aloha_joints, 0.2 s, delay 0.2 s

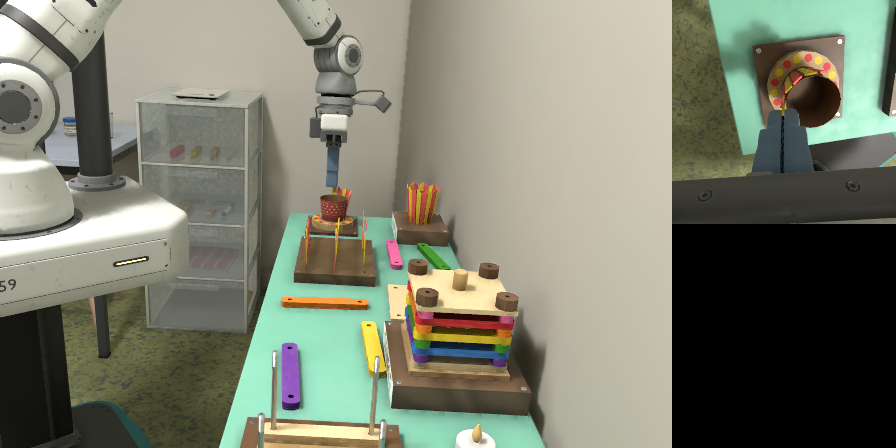R joints -90 35 101 -8 48 45, 80 527 767, 10 -8 -99, 77 -63 13, 0. Torso joints 357. Camera 932 -148 1040, -74 60 -31, 61 79 5
[-1.577, 0.618, 1.764, -0.137, 0.846, 0.785, 0.00, 0.357]

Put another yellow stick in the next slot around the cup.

[-1.574, 0.633, 1.771, -0.140, 0.825, 0.786, 0.00, 0.357]
